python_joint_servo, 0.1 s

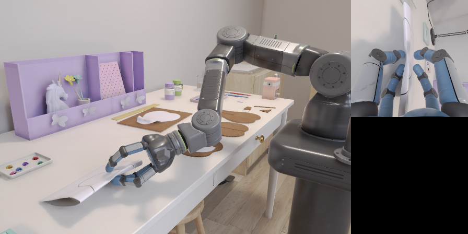R joints 8 76 62 122 2 -54 -1, 407 477 48, 57 74 -36, 81 -45 38, 28, tips 0 -22 146, 22 0 146, 0 22 146, -22 0 146. Camera -56 909 382, 53 -79 -30, -83 -56 1
arm.servo_j([0.146, 1.332, 1.089, 2.134, 0.034, -0.935, -0.013])
arm.gripper.move(0.028)
arm.move_thumb(0.000, -0.022, 0.146)
arm.move_index(0.022, 0.000, 0.146)
arm.move_middle(0.000, 0.022, 0.146)
arm.move_ring(-0.022, 0.000, 0.146)

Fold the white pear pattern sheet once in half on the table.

arm.servo_j([0.179, 1.273, 1.146, 2.129, 0.244, -0.781, -0.001])
arm.gripper.move(0.036)
arm.move_thumb(0.000, -0.025, 0.146)
arm.move_index(0.026, 0.000, 0.146)
arm.move_middle(0.000, 0.026, 0.146)
arm.move_ring(-0.027, 0.000, 0.146)
